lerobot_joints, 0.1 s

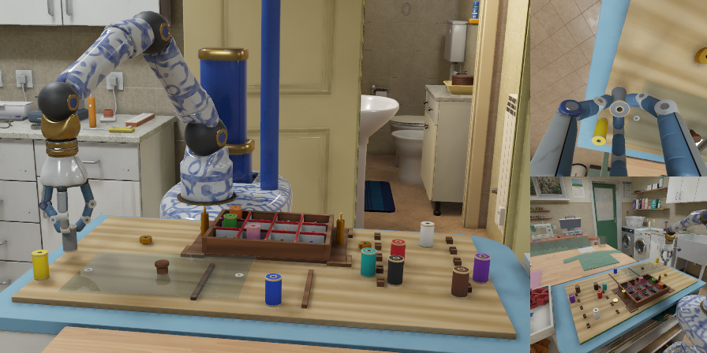R joints 24 31 8 86 -4 62 -93, 543 -163 77, 0 0 -100, 21 98 0, 22, tips 0 -18 145, 17 9 145, -16 9 146. Torso joints 478. Base. Camera 1690 409 501, -96 -15 -25, -15 99 1
{"j1.pos": 24.2, "j2.pos": 31.5, "j3.pos": 7.8, "j4.pos": 86.4, "j5.pos": -4.4, "j6.pos": 62.5, "j7.pos": -93.3, "grip.pos": 15, "thumb_x.pos": 0.0, "thumb_y.pos": -17.9, "thumb_z.pos": 145.5, "index_x.pos": 17.3, "index_y.pos": 9.2, "index_z.pos": 145.3, "middle_x.pos": -16.3, "middle_y.pos": 9.4, "middle_z.pos": 145.7, "t1.pos": 478.3, "forward.pos": 0.0, "left.pos": 0.0, "turn_left.pos": 0.0}

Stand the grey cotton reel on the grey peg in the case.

{"j1.pos": 21.8, "j2.pos": 26.6, "j3.pos": 8.6, "j4.pos": 88.7, "j5.pos": -4.0, "j6.pos": 65.2, "j7.pos": -90.2, "grip.pos": 5, "thumb_x.pos": 0.0, "thumb_y.pos": -4.7, "thumb_z.pos": 138.7, "index_x.pos": -0.3, "index_y.pos": 0.2, "index_z.pos": 135.4, "middle_x.pos": 1.4, "middle_y.pos": -1.2, "middle_z.pos": 134.7, "t1.pos": 478.3, "forward.pos": -0.1, "left.pos": 0.0, "turn_left.pos": 0.0}
